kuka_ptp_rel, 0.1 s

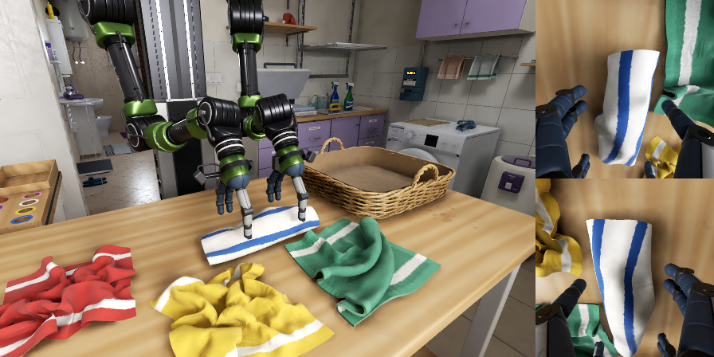R joints -19 15 96 -13 -73 -161, 591 -68 948, 0 -1 -100, -100 0 0, 108, tips 0 -63 146, 12 62 147, -12 62 147. L joints -19 14 96 -12 -72 -162, 593 73 948, 1 0 -100, 100 0 1, 104, tips 0 61 146, 12 -60 147, -12 -60 147. Torso joints 699. Base. Camera 1108 -289 1263, -80 47 -36, 51 86 0

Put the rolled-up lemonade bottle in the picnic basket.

R: PTP_REL {A1 0.02, A2 -0.21, A3 -1.03, A4 -0.09, A5 1.21, A6 0.29}
R: GRIP(108.7)
L: PTP_REL {A1 -0.05, A2 -0.18, A3 -1.00, A4 -0.13, A5 1.06, A6 0.34}
L: GRIP(105.0)
